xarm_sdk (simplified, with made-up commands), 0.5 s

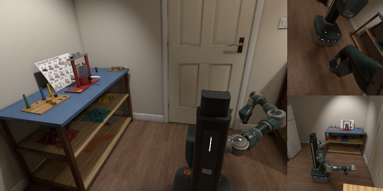R 522 -301 498, -1 0 -100, -75 66 1, 12, tips 15 28 124, 15 66 125, 6 45 63, -10 42 56, -22 42 51. Base. Camera -831 58 1349, 85 31 -43, 32 -95 -7
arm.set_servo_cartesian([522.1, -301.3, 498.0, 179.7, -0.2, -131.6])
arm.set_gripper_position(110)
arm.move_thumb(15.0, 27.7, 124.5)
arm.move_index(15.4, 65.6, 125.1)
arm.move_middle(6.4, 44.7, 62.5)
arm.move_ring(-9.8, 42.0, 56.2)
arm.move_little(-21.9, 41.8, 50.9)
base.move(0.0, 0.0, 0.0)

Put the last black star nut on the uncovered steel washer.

arm.set_servo_cartesian([521.6, -301.6, 551.8, 179.7, -0.1, -131.7])
arm.set_gripper_position(1)
arm.move_thumb(17.0, 46.8, 118.9)
arm.move_index(18.2, 48.4, 119.4)
arm.move_middle(6.4, 44.8, 62.6)
arm.move_ring(-9.9, 42.1, 56.1)
arm.move_little(-21.3, 41.0, 51.3)
base.move(0.1, 0.2, 0.0)
